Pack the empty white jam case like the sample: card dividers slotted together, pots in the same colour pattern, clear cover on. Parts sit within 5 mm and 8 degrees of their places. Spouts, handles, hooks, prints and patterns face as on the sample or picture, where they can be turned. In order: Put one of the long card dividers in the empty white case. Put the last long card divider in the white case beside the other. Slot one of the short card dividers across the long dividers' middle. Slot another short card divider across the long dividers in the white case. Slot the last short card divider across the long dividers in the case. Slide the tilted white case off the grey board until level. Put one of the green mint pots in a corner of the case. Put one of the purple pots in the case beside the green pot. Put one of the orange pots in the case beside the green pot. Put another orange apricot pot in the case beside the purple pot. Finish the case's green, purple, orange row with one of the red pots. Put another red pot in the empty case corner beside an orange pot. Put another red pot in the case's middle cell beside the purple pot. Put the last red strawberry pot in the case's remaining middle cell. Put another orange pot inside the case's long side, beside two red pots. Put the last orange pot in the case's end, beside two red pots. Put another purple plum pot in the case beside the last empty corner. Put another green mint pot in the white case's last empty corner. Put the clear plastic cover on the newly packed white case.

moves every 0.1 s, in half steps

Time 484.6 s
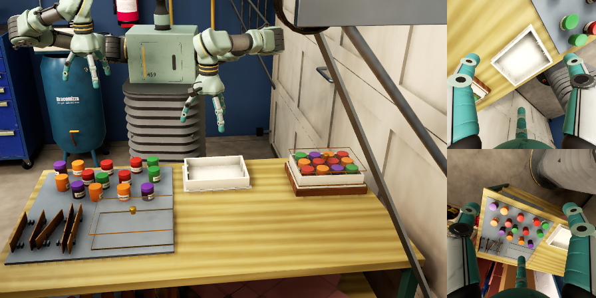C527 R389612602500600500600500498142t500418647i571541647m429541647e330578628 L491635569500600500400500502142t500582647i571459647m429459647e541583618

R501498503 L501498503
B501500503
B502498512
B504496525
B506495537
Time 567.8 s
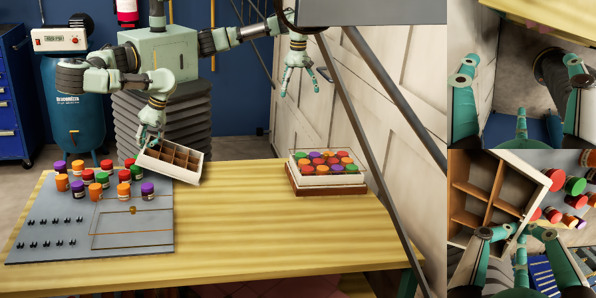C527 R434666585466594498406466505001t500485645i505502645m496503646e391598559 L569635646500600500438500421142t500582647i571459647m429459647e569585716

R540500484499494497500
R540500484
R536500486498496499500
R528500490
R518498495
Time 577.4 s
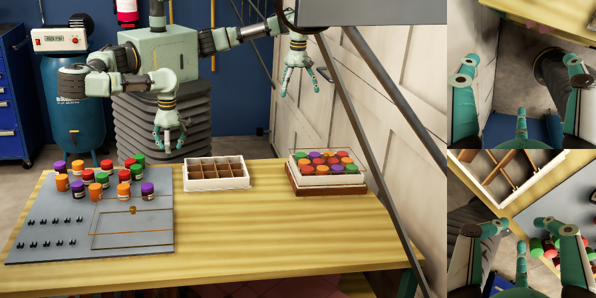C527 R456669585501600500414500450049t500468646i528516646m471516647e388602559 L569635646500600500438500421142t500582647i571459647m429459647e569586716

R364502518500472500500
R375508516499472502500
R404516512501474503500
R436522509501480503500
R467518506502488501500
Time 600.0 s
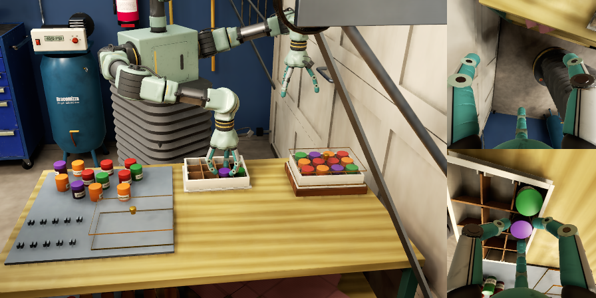C527 R503678566500600500484500401044t500470646i526515646m473515647e434604566 L570635646500600500438500421142t500582647i571459647m429459647e569586716

R459446489500510500500
R424448477500520500500
R391462464501532498500
R373478456501540498500
R364490455502544501500
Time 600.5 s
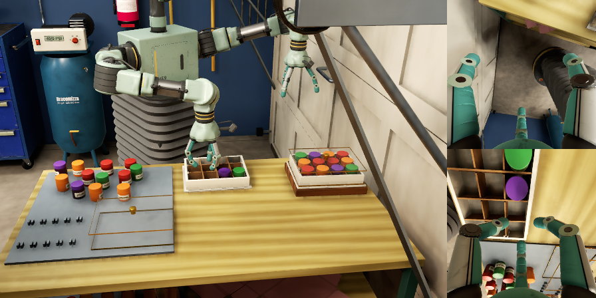C527 R485670559501600500465500406049t500467646i528516646m472516647e417598561 L569635646500600500438500421142t500582647i571459647m429459647e569586716

R362496453502546501500
R364496455502548501500
R364496455500548500500
R363496456500548500500
R364496455499548502500
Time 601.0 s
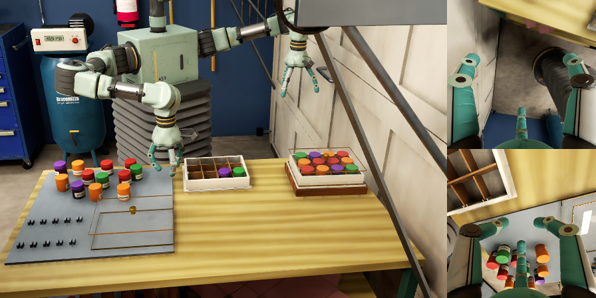C527 R456669549501600500435500424049t500467646i528516646m472516647e389599559 L569635646500600500438500421142t500582647i571459647m429459647e569586716

R364496455500548500500
R365498456502546501500
R371502457502546501500
R384508461499546502500
R413516471499542502500
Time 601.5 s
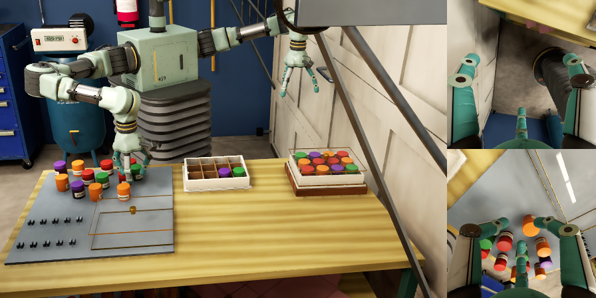C527 R432670541501600500415501447049t500467646i528516646m472516647e365602564 L569635646500600500438500421142t500582647i571459647m429459647e569586716

R441520484499534502500
R470516491500522500500
hold
hold
hold
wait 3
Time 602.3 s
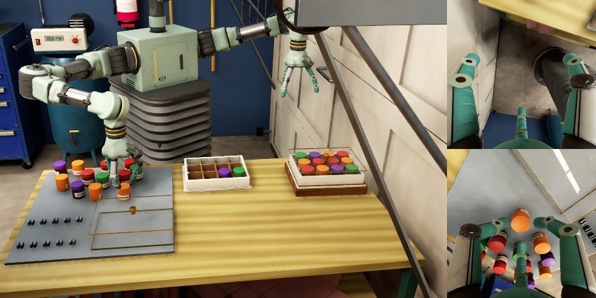C527 R424673538501600500408501461049t500467646i528516646m472516647e359604566 L569635646500600500438500421142t500582647i571459647m429459647e569586716

R502498504
hold
hold
R501496503
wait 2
R499506504
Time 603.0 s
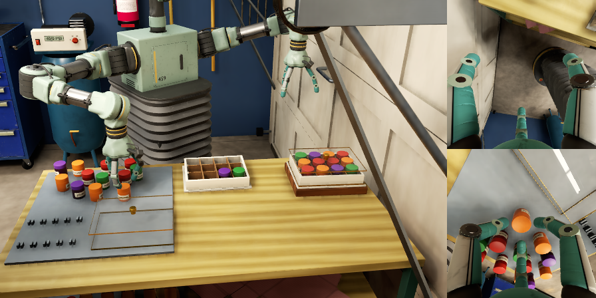C527 R425673539501600500408501461049t500467646i528516646m472516647e360604566 L569635646500600500438500421142t500582647i571459647m429459647e569586716

R499514504499498502500
R499524504
R501524503t500503500i497498500m504498500
R499522502500500500500t500504500i496498500m505498500
R499516502
